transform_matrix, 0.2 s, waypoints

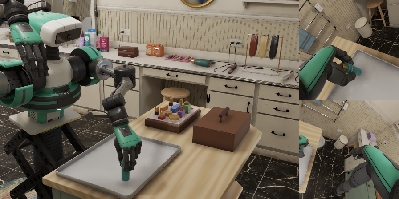R 464 -355 429, 0 0 -100, 98 -21 0, 96, tips 15 -12 123, 21 106 124, 4 106 125, -13 107 122, -28 104 102. L 631 -153 79, 1 0 -100, -94 34 -1, 20, tips 15 -29 124, 24 -63 125, 6 -65 125, -10 -40 59, -21 -40 53. Base. Camera 1370 -953 691, -59 74 -32, 78 63 1
right matrix: 0.209 0.978 0.001 0.464 0.978 -0.209 0.000 -0.355 0.000 0.001 -1.000 0.429; gripper: 0.096; thumb: 0.015 -0.012 0.123; index: 0.021 0.106 0.124; middle: 0.004 0.106 0.125; ring: -0.013 0.107 0.122; little: -0.028 0.104 0.102
left matrix: -0.337 -0.941 0.010 0.631 -0.942 0.337 0.001 -0.153 -0.004 -0.009 -1.000 0.079; gripper: 0.020; thumb: 0.015 -0.029 0.124; index: 0.024 -0.063 0.125; middle: 0.006 -0.065 0.125; ring: -0.010 -0.040 0.059; little: -0.021 -0.040 0.053
base: 0.000 0.000 0.000

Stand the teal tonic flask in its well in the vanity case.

right matrix: 0.209 0.978 0.001 0.464 0.978 -0.209 -0.001 -0.355 0.000 0.001 -1.000 0.429
left matrix: -0.336 -0.942 0.008 0.623 -0.942 0.336 0.000 -0.114 -0.003 -0.008 -1.000 0.111; gripper: 0.005; thumb: 0.016 -0.040 0.121; index: 0.023 -0.058 0.124; middle: 0.006 -0.058 0.123; ring: -0.010 -0.041 0.057; little: -0.021 -0.041 0.051
